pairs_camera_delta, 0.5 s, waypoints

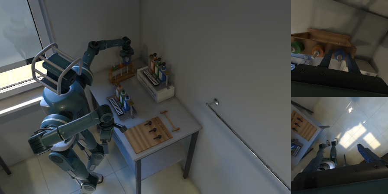R -178 215 1349, -1 69 72, -11 72 -69, 110. L -157 -299 2355, -1 70 72, 85 -37 37, 44. Base. Camera 1640, 1 -69 -72

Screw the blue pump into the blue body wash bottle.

R: position x=+0 y=+0 z=+0 | L: position x=+0 y=+0 z=+0 rotation rx=+0.1 ry=+0.0 rz=+0.0 grip=-23
